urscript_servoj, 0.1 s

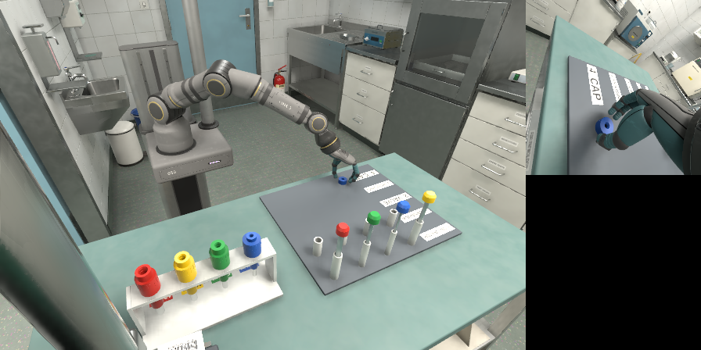R joints -39 57 20 66 -41 25 33, 456 483 31, 0 0 -100, 72 69 0, 37, tips 12 15 104, 18 64 105, 4 64 105. Torso joints 572. Base. Camera 1063 -58 595, -76 31 -58, 40 92 -3
servoj([-0.6812, 1.0006, 0.3434, 1.1504, -0.7206, 0.4444, 0.5786])
rq_move(139)
set_thumb([0.012, 0.015, 0.104])
set_index([0.018, 0.064, 0.105])
set_middle([0.004, 0.064, 0.105])
set_torso([0.572])
set_base([0.000, 0.000, 0.0000])

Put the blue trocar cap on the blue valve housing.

servoj([-0.6912, 1.0169, 0.3252, 1.1545, -0.7278, 0.4196, 0.5949])
rq_move(195)
set_thumb([0.012, 0.024, 0.104])
set_index([0.018, 0.056, 0.105])
set_middle([0.004, 0.056, 0.105])
set_base([0.000, 0.000, -0.0001])
